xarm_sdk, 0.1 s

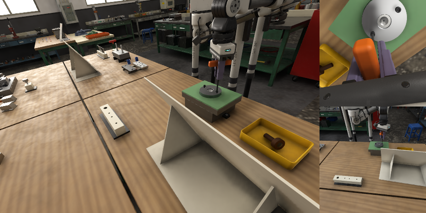R 531 285 172, 0 0 -100, -64 -77 0, 17. Base. Camera 1045 574 429, -49 -66 -56, -75 65 -11
arm.set_servo_cartesian([530.9, 284.7, 171.5, -180.0, 0.3, -39.5])
arm.set_gripper_position(132)
base.move(0.0, 0.0, 0.0)

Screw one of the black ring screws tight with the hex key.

arm.set_servo_cartesian([531.4, 283.8, 169.0, -180.0, 0.3, -46.9])
arm.set_gripper_position(0)
base.move(-0.1, 0.1, 0.0)
